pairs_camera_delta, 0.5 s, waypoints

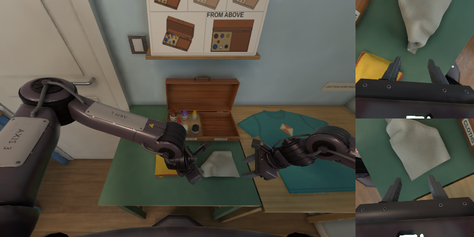R 285 207 558, -34 52 78, 36 -70 62, 56. L 70 216 550, 32 50 81, 46 66 -59, 56. Base. Head 0 48. Camera 1433, 0 -67 -75

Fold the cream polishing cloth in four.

R: position x=+14 y=+7 z=+1 rotation rx=-0.2 ry=+0.3 rz=+1.0 | L: position x=+12 y=+6 z=+4 rotation rx=+0.2 ry=+0.2 rz=-0.7 | base forward=+0 left=+0 turn_left=+0.0
